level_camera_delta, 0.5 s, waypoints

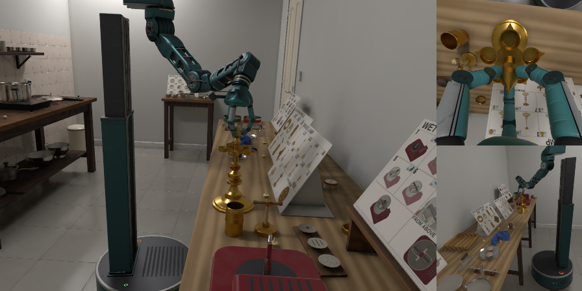R 76 252 1116, 0 100 -1, 46 1 89, 24, tips 0 -21 152, 17 10 152, -18 11 151. Base. Camera 535, 1 26 96, 100 -4 0

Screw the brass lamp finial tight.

R501499500500584500485t500509496i489493494m510494495 B500500500
